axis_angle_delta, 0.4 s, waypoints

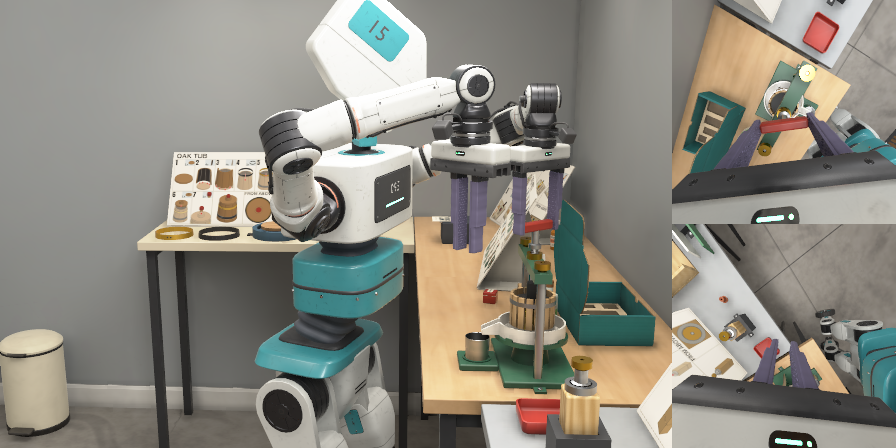R 410 -330 352, 0 -1 -100, -93 38 -1, 22. L 442 45 306, 0 0 -100, -54 -84 0, 83. Base. Camera 782 -1582 679, -43 88 -22, 90 44 -1

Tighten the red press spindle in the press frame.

right position: 0.0 0.0 0.0
left position: 0.1 0.0 0.0; rotation: 0.00 -0.01 -1.00 2.3; gripper: 9.8
base: 0.0 0.0 0.0
